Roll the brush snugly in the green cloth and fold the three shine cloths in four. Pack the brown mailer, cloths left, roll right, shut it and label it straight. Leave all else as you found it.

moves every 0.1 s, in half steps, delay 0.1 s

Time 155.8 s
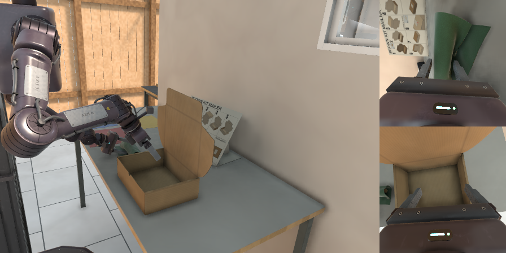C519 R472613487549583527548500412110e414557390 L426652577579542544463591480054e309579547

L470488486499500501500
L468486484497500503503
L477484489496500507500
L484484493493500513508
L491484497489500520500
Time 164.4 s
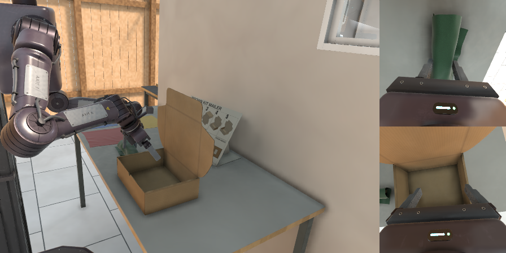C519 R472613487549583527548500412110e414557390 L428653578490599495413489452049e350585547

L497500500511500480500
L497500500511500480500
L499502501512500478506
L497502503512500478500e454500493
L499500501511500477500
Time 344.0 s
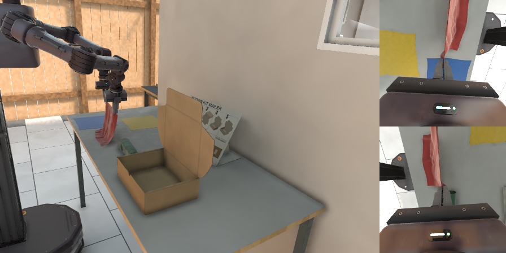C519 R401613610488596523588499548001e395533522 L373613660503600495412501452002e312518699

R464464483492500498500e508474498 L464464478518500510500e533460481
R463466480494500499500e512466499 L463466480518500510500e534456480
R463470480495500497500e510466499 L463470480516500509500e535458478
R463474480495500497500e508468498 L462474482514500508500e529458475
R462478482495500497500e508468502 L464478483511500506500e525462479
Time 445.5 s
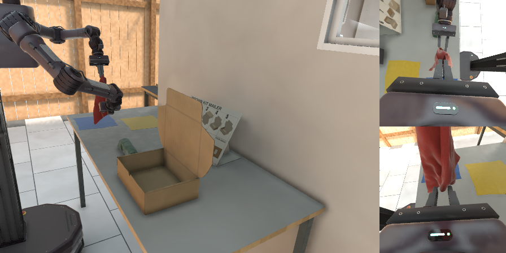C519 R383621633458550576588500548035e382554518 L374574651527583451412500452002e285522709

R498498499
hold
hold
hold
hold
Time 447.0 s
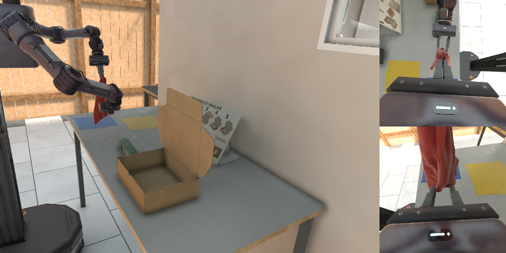C519 R383621633458550576588500548035e382554518 L374574651527583451412500452002e285522709

hold
hold
hold
hold
hold
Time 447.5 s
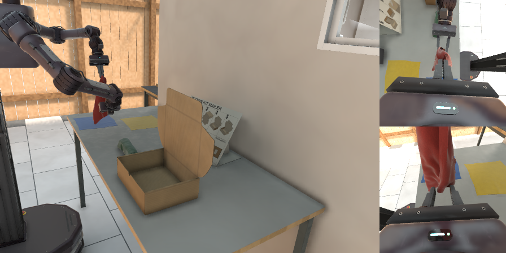C519 R383621633458550576588500548035e382554518 L374574651527583451412500452002e285522709

hold
hold
hold
hold
hold
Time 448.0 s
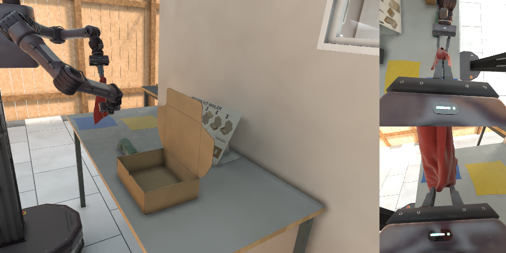C519 R383621633458550576588500548035e382554518 L374574651527583451412500452002e285522709

hold
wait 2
R498498499500502500505
R498496499500506500500
R499494497502510501512
R500492500502514501500
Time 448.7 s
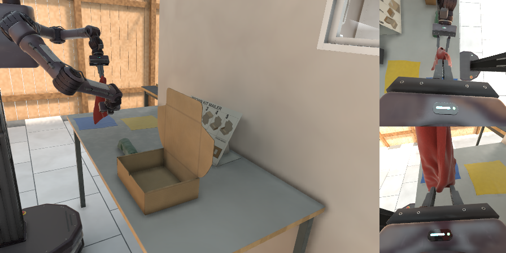C519 R383620633460550577589500546035e380555516 L374574651527583451412500452002e285522709

R502490501500518500514
R500488500500520500500
R500490500500520500500
R501490503500520500500
R497490505500518500500
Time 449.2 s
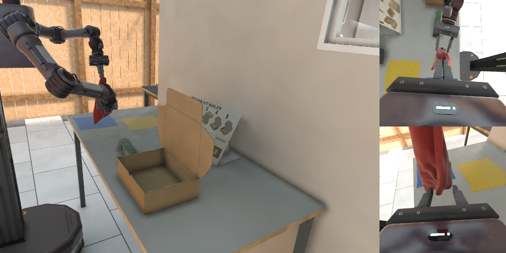C519 R384618634474550583596500529049e376556509 L374574651527583451412500452002e285522709

R497490505500516500500
R497492505500512500500
R499496502500508500500
hold
hold
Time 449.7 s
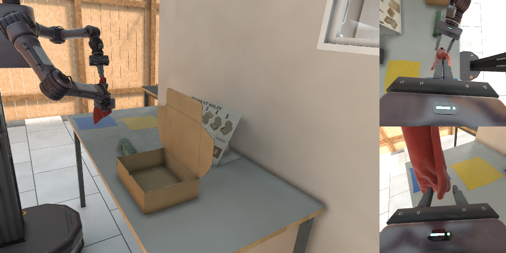C519 R384616635484550585598501518049e373557507 L374574651527583451412500452002e285522709

R496498498
hold
R496498498500500500490
hold
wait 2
R498500499500500500485
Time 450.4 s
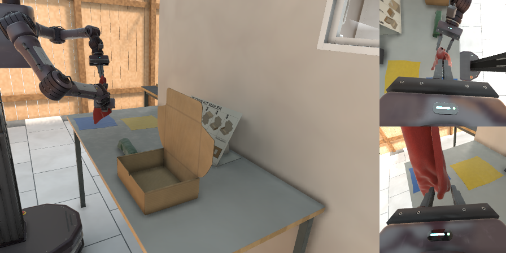C519 R384616635484550585598501518039e373557507 L374574651527583451412500452002e285522709

hold
R498498499
hold
R498498499501500498490
R499498497501500498490
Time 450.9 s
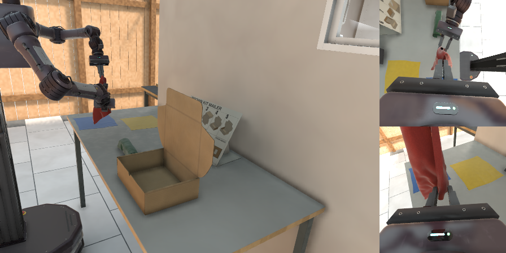C519 R384616635484550585598501518018e373557507 L374574651527583451412500452002e285522709

R499500497500500500494
R498498499
hold
R498498499500500500495
R498500499500500500495
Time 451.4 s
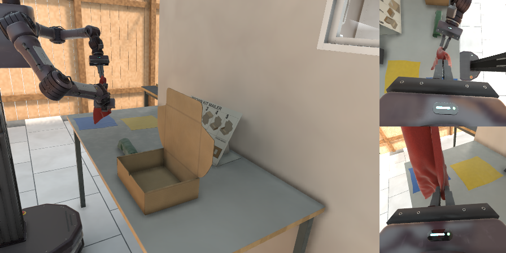C519 R384616635484550585598501518003e373557507 L374574651527583451412500452002e285522709

hold
hold
hold
hold
hold
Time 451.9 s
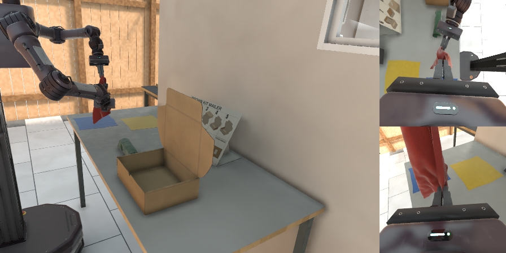C519 R384616635484550585598501518003e373557507 L374574651527583451412500452002e285522709

hold
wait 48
R507492483495496497500 L497502501
R514486469488492496500 L495506504504500502500
R519482460484488496500 L494510506505500503500
R518482458481488494500 L495514504505500503500
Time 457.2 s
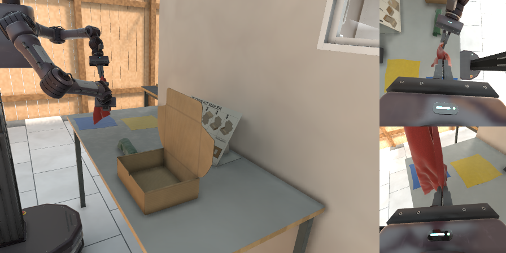C519 R387614630481557580597500523003e376553505 L373576652526584452412500452002e285522709

R520478459479486493500 L494518506505500503500
R518478458479486493500 L492520507505500503500
R517476459477484492500 L493522508506500501500
R514472462475484491500 L494524506508500502500
R513470468473486490500e533466523 L494526506509500505500
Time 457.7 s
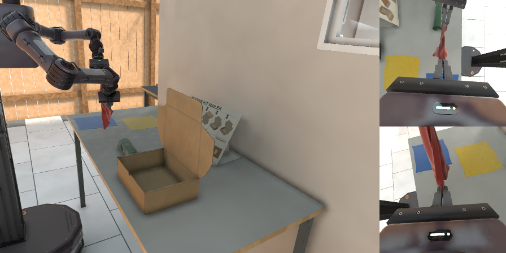C519 R392608619476574563593499537002e383544505 L372582654524587457412500452002e286523708

R512472470473488490500 L493528508509500505500
R510472473474490488500 L493532505511500506500
R508472477474492488500 L493534505511500506500e521498495
R506472481476492489500 L494532506511500506500e519484499
R505472482479494489500e526470532 L494530506509500505500
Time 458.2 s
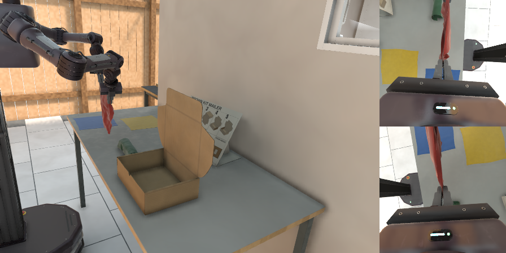C519 R395600612480589542589499545002e390536512 L371591656519592465412500452002e290522708

R503476486481494490500e527464530 L495528504509500505500
R502480488483494493500e524464531 L494524503507500504500
R502488492490496497500 L494514503505500503500
R500494496
hold
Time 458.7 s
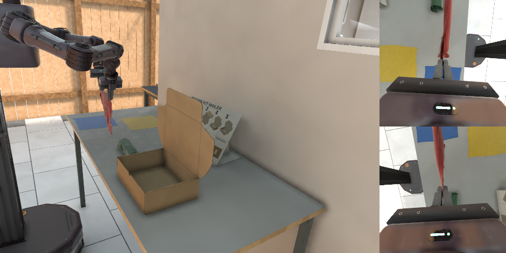C519 R396596610483594530587500549002e395530517 L371596656517594469412500452002e292523707

hold
hold
hold
hold
hold
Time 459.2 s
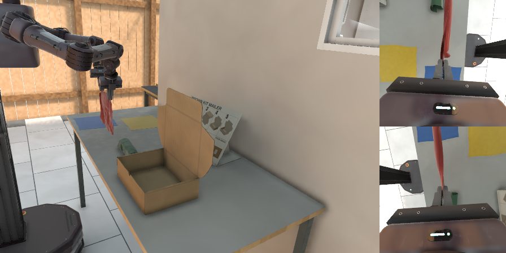C519 R396596610483594530587500549002e395530517 L371596656517594469412500452002e292523707

hold
hold
hold
hold
hold
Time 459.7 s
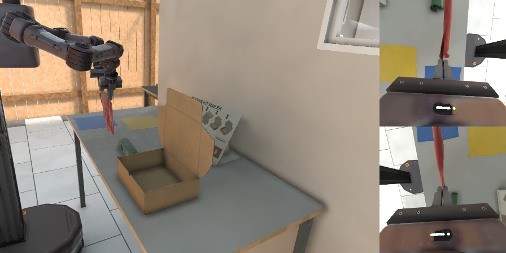C519 R396596610483594530587500549002e395530517 L371596656517594469412500452002e292523707

hold
hold
hold
hold
hold
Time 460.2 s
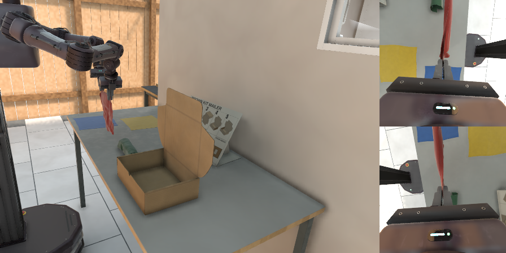C519 R396596610483594530587500549002e395530517 L371596656517594469412500452002e292523707

hold
hold
hold
hold
hold
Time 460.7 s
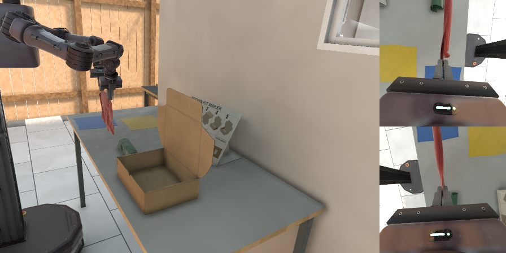C519 R396596610483594530587500549002e395530517 L371596656517594469412500452002e292523707

hold
hold
hold
hold
hold
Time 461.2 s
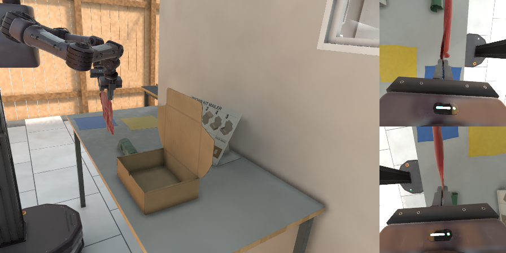C519 R396596610483594530587500549002e395530517 L371596656517594469412500452002e292523707

hold
hold
hold
hold
hold
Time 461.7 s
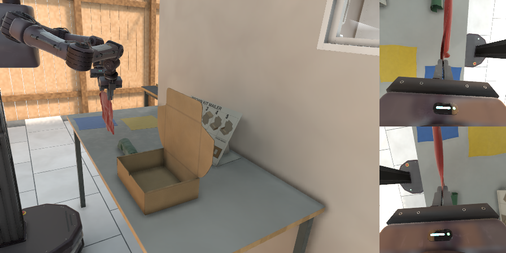C519 R396596610483594530587500549002e395530517 L371596656517594469412500452002e292523707

hold
hold
hold
R488500493501502498500e501492494 L484500500503500499500
R473500490e500486487 L471500495
R462500486502502496500e498488483 L459500491504498497500
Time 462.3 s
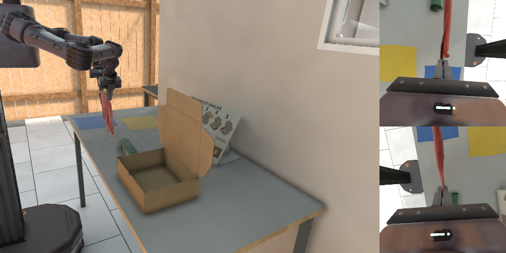C519 R394596609484594531588499548002e395528515 L368596655517594470412501452002e290523707

R457502483e494498481 L455500491
R454502484502500496500 L451502489502500496500
R454504484503500495500 L452504488505500496500
R454508484503502495500 L450508487505500496500
R454510484504502497500 L450510487504500497500
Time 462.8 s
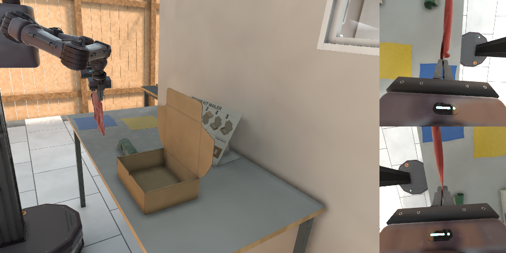C519 R382597606489594532588494547002e393529510 L356598651521594473412506452002e279523709

R454512484504500497500 L454510489504500497500
R458514484502500496500 L458512489502500496500
R464514487502500496500 L463512489502500496500
R469512490 L470512493504500497500
R481508492503500499500 L481508497
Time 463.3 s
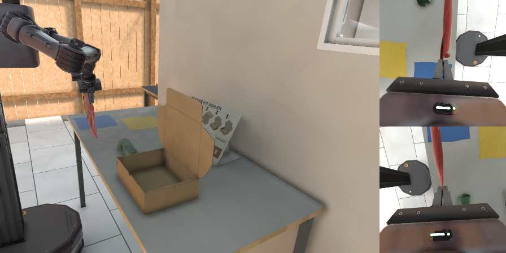C519 R372601603492594534588490547002e391531507 L347600648524594474413509452002e272523709

L492502498
R499500497500500500500
hold
hold
hold
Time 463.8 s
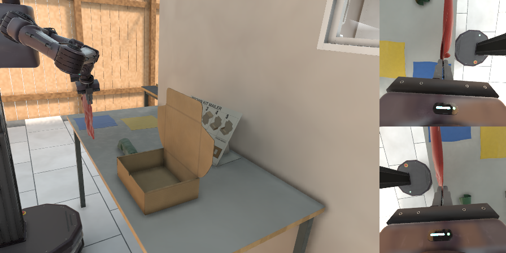C519 R371601603492594534587490547002e390531506 L346601648524594475413510452002e271524709

hold
hold
hold
R504504502 L504504505
R511510506 L511508508501498498500
